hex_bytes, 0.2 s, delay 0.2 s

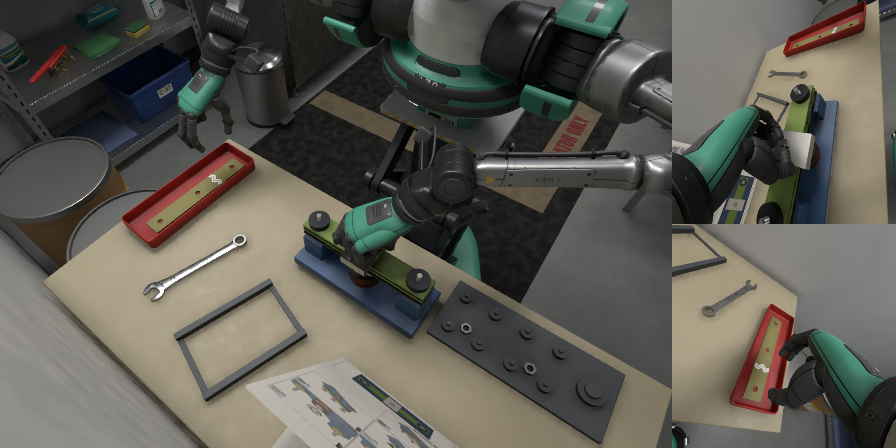R -273 589 669, 1 100 0, -75 1 -67, 54, tips 15 12 125, 24 81 125, 7 81 125, -10 40 66, -22 39 60. L 34 590 384, 1 100 0, 100 -1 3, 6, tips 17 -32 105, 18 -62 105, 6 -43 70, -10 -41 63, -21 -40 56. Base. Camera 1542, -2 80 60, 100 3 0

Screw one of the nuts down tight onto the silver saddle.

80080080080080080070D80080080080080080080080080080080080080080080080480C7FF7FA7EB31FCE87FE7FC8077F68038057FE80081D80180F80E7FD80280D800800800
